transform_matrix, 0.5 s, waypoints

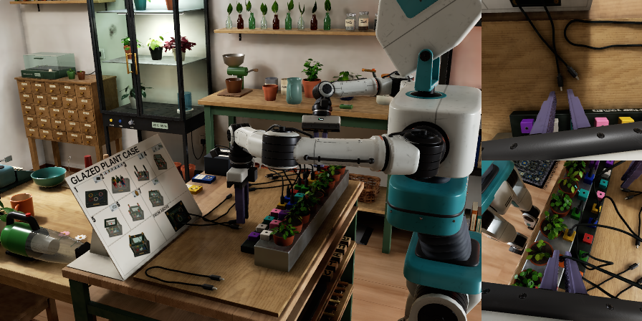R 413 -202 124, -10 47 -88, 98 21 0, 12. L 541 146 55, 0 0 -100, 13 -99 0, 24. Base. Camera -57 1386 721, 41 -85 -33, -90 -43 -3
right matrix: -0.183 0.978 -0.103 0.413 0.860 0.210 0.466 -0.202 0.477 -0.004 -0.879 0.124; gripper: 0.012
left matrix: 0.991 0.131 0.004 0.541 0.131 -0.991 -0.004 0.146 0.003 0.005 -1.000 0.055; gripper: 0.024
base: 0.000 0.000 0.000

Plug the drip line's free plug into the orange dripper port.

right matrix: -0.183 0.978 -0.103 0.413 0.860 0.210 0.465 -0.202 0.476 -0.004 -0.879 0.105; gripper: 0.000
left matrix: 0.994 0.110 0.004 0.541 0.110 -0.994 -0.004 0.147 0.003 0.004 -1.000 0.028
